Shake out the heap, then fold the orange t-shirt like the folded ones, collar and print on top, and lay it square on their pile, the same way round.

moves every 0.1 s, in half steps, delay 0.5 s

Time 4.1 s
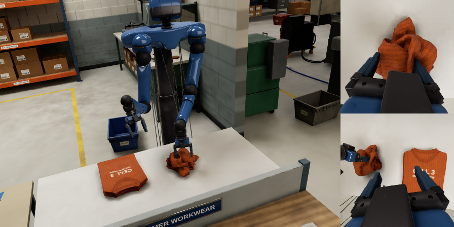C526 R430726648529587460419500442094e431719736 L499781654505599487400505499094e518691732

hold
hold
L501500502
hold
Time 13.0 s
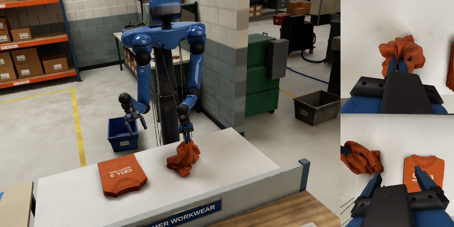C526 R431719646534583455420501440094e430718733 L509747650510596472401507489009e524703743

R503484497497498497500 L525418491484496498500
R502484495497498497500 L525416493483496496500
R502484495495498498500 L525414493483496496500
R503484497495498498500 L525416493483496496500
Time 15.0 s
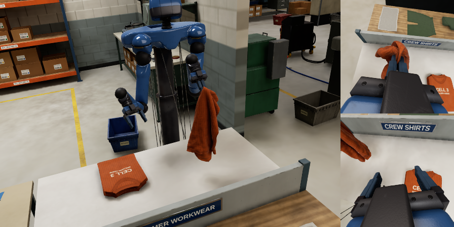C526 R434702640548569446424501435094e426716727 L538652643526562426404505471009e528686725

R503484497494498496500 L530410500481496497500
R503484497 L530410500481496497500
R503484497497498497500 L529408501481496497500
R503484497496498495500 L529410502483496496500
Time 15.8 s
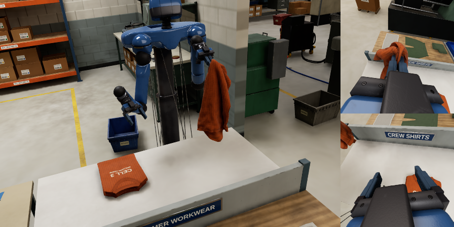C526 R435696638552564443426500433094e425714725 L550615643531541414406501466008e534667713

hold
hold
hold
hold
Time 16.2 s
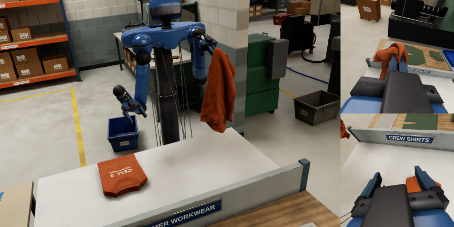C526 R435694637553562442426500432094e424714724 L554604643533535412406500465008e535662711

hold
hold
hold
hold
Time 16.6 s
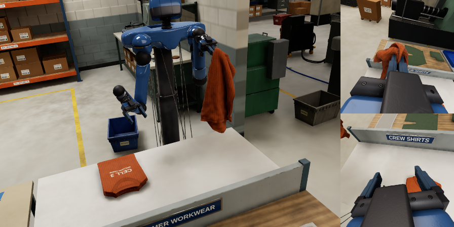C526 R435694637553562442426500432094e424714724 L554604643533534412406500465008e535662712

hold
hold
hold
L500414500
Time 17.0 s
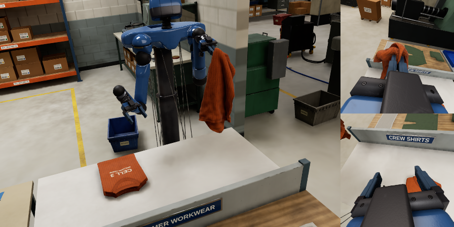C526 R435694637553562442426500432094e424714724 L554604643533534412406500465008e535662712

L500328500
R499498503 L498386505
L496552506
L500640500
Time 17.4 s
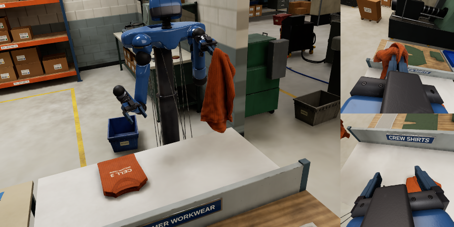C526 R435694637553562442426500432094e424714724 L554604643533534412406500465008e535662712

L505530496
L505380498
L498398505
L495550509
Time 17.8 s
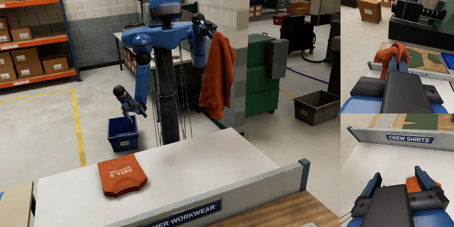C526 R435694638553562442426500432094e424714724 L554584643533535412406500465008e535648708

L495638504
L502530499
L505380496
L501400502
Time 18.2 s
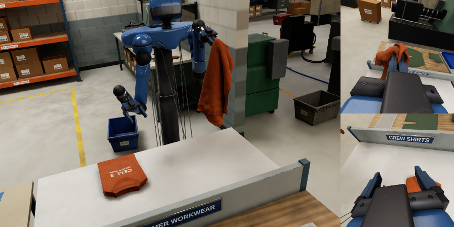C526 R436694637553562442426500432094e424714724 L555583642533534412407500465008e535641707

L496554506
L497652503
L502616499
L504542498
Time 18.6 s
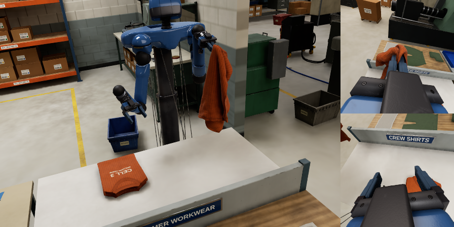C526 R435694638553562442426500432094e424714724 L554591643533534412406500465008e535644707

hold
hold
hold
hold
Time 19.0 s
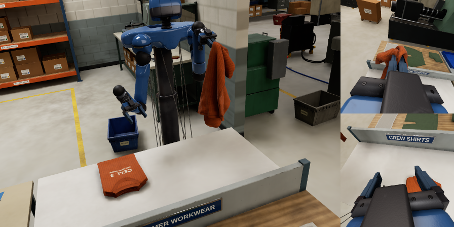C526 R435694638553562442426501432094e424714724 L553602643533534412406501465008e535662712

hold
hold
hold
hold
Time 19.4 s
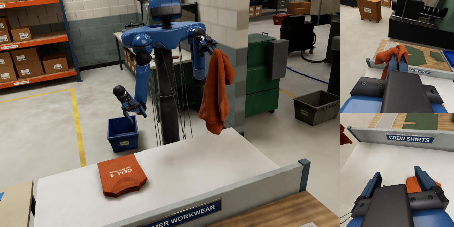C526 R435694637553562442426500432094e424714724 L554604643533534412406500465008e535662712

hold
hold
hold
hold
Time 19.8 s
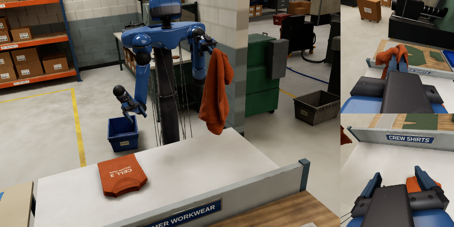C526 R435694638553562442426500432094e424714724 L554604643533534412406500465008e535662712

hold
hold
hold
hold
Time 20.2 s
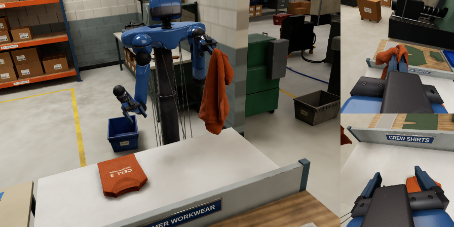C526 R435694638553562442426500432094e424714724 L554604643533534412406500465008e535662712

hold
hold
hold
hold
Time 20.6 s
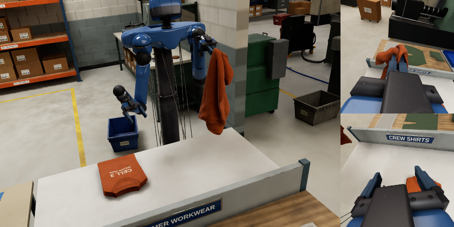C526 R435694637553562442426500432094e424714724 L554604643533534412406500465008e535662712

hold
hold
hold
hold
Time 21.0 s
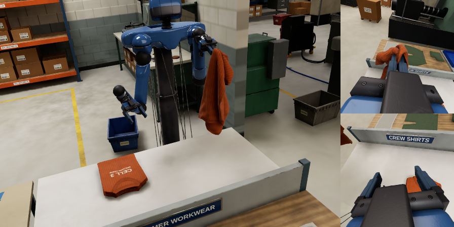C526 R435694638553562442426500432094e424714724 L554604643533534412406500465008e535662712

hold
hold
hold
hold
hold
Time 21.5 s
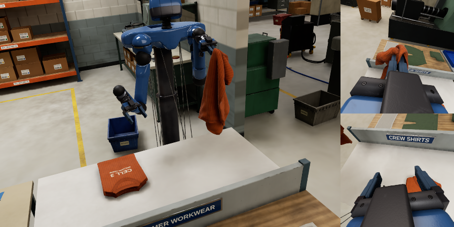C526 R435694638553562442426500432094e424714724 L554604643533534412406500465008e535662712

R520516511497496497500 L497502503498500501500
R541534519494490492500 L494504507
R549542522493488490500 L495506509498502501500
R547540523494490492500 L493506510497502499500
R547540523494490492500 L492508508
R547540523493488490500 L491510508498500501500
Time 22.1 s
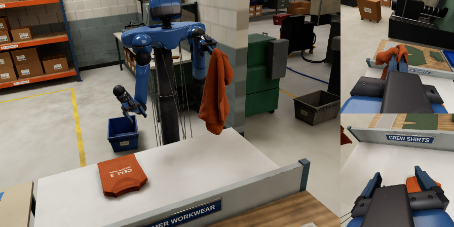C526 R437695638554561442427500432094e425715726 L553605643533534412406500465008e535662712

R547540523493488490500 L487512510496502502500
R547540523494488492500 L486514513
R545540522494490492500 L485516515497500499500
R545538524495490489500 L481518517497502499500
